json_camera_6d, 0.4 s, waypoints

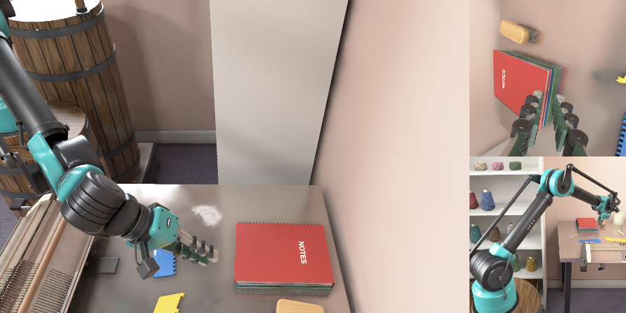R -59 200 689, 64 50 58, -77 41 50, 15. Camera 715, 0 -74 -67
{"arm": {"position": [-0.059, 0.200, 0.689], "rotation": [-0.013, 0.763, -0.647, -0.767, 0.407, 0.496], "gripper": 0.015}}

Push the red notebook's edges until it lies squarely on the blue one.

{"arm": {"position": [-0.101, 0.156, 0.640], "rotation": [-0.013, 0.763, -0.646, -0.765, 0.408, 0.498], "gripper": 0.082}}
